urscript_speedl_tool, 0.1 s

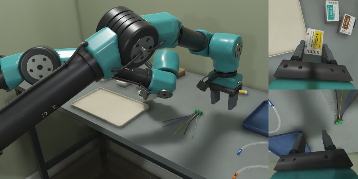R 254 536 890, 1 100 0, -70 1 71, 51. L 19 556 1027, -27 80 54, 89 -1 46, 50. Camera 1405, -4 46 88, 100 8 0

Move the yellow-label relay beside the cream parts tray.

speedl(in_tool([0.000, 0.000, 0.000, 0.00, 0.00, 0.00]), a=5) # right
rq_move(117) # right
speedl(in_tool([0.031, -0.125, 0.032, 0.67, 0.14, -0.65]), a=5) # left
rq_move(147) # left
